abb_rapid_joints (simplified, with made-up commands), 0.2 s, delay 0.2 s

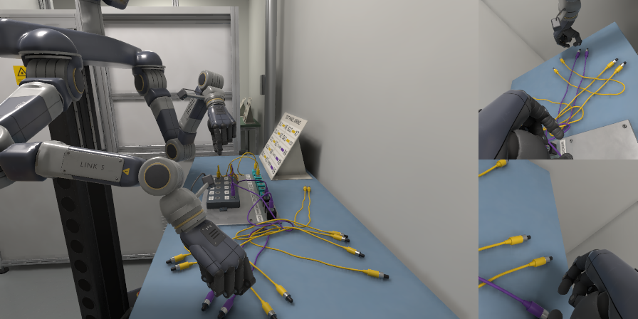R joints 64 64 -93 74 45 -48 35, 583 -390 49, 0 0 -100, 97 -22 0, 10, tips 17 29 106, 18 64 108, 6 43 74, -10 40 66, -21 39 59. L joints -24 36 4 107 19 -110 -23, 440 -10 219, 0 0 -100, -57 82 0, 9, tips 15 -30 124, 15 -65 126, 7 -44 75, -10 -40 66, -21 -39 60. Torso joints 670. Base. Camera 715 -768 405, -25 93 -26, 97 26 -1
T_ROB_R: MoveAbsJ [63.9,63.9,-92.7,73.9,44.9,-48.3,34.9], v10, fine, tool0;
T_ROB_R: g_MoveTo 9.8;
T_ROB_R: Set_thumb [17.3,28.9,106.2];
T_ROB_R: Set_index [17.6,64.4,107.7];
T_ROB_R: Set_middle [6.1,43.1,73.8];
T_ROB_R: Set_ring [-9.9,40.3,66.1];
T_ROB_R: Set_little [-21.4,39.2,59.4];
T_ROB_L: MoveAbsJ [-24.0,36.1,3.6,106.7,18.9,-109.9,-22.9], v10, fine, tool0;
T_ROB_L: g_MoveTo 9.4;
T_ROB_L: Set_thumb [14.6,-29.8,123.8];
T_ROB_L: Set_index [15.0,-64.5,125.5];
T_ROB_L: Set_middle [6.5,-43.7,74.6];
T_ROB_L: Set_ring [-9.8,-40.0,66.1];
T_ROB_L: Set_little [-21.1,-38.7,59.9];
Set_torso [670.2];
Set_base [0.0,0.0,0.0];

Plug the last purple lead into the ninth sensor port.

T_ROB_R: MoveAbsJ [65.8,65.2,-93.8,73.2,47.9,-46.6,32.4], v80, fine, tool0;
T_ROB_R: g_MoveTo 9.7;
T_ROB_R: Set_thumb [17.3,29.6,105.7];
T_ROB_R: Set_index [17.4,64.3,107.7];
T_ROB_R: Set_middle [5.8,43.3,73.7];
T_ROB_R: Set_ring [-9.9,40.4,66.2];
T_ROB_R: Set_little [-20.7,39.4,59.2];
T_ROB_L: MoveAbsJ [-24.0,36.3,3.6,106.7,18.9,-110.0,-22.8], v10, fine, tool0;
T_ROB_L: g_MoveTo 8.9;
T_ROB_L: Set_thumb [14.6,-29.4,123.8];
T_ROB_L: Set_index [14.8,-64.5,125.2];
T_ROB_L: Set_middle [6.5,-43.0,74.1];
T_ROB_L: Set_ring [-9.9,-40.6,65.5];
T_ROB_L: Set_little [-20.8,-38.6,60.0];
Set_base [0.2,-0.1,0.0];
